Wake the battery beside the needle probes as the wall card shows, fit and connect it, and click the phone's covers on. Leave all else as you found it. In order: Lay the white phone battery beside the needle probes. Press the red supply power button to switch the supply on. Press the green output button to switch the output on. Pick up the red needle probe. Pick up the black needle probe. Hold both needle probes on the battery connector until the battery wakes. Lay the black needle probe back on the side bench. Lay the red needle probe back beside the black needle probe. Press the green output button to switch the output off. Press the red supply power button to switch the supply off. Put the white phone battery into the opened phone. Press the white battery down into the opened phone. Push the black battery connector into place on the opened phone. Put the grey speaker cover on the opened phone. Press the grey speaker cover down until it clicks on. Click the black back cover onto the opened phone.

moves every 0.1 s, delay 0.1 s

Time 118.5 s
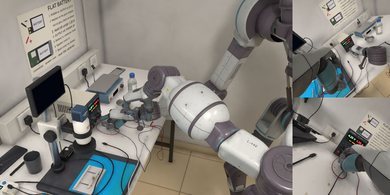C532 R451720523455588515417453528000t545596617i540630652m507550580e590699577 L488663469500600500587500451012t524464634i526419635m509445592e578629364

R509500490i500508497e503502496
R504499483i501507497e497501490
R496500483i500501500
R492500490i500498501
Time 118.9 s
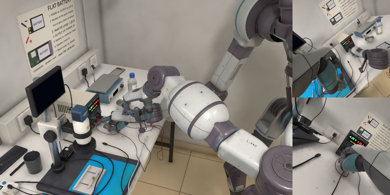C532 R453720518455588515417453529000t545596617i540639648m507550580e591699575 L488663469500600500587500451012t524464634i526419635m509445592e578629364

R490501498
R489500502
R491499503
hold
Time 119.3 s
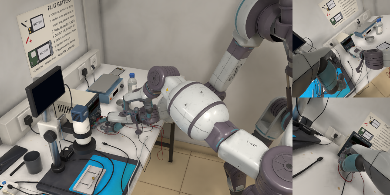C532 R449720517455588515417453529000t545596617i539631651m507550580e588699572 L488663469500600500587500451012t524464634i526419635m509445592e578629364

R502499500
R511498497
R518490494i501508497
R520480492i501506498
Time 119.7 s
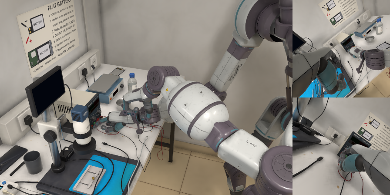C532 R451719516455588515416453529000t545596617i540635650m507550580e589699572 L488663469500600500587500451012t524464634i526419635m509445592e578629364

R519471496500499497500i500501500e503500505
R518467503499496493500e497497513
R519466510498493490500i500498501e495495520
R522470515497491486500
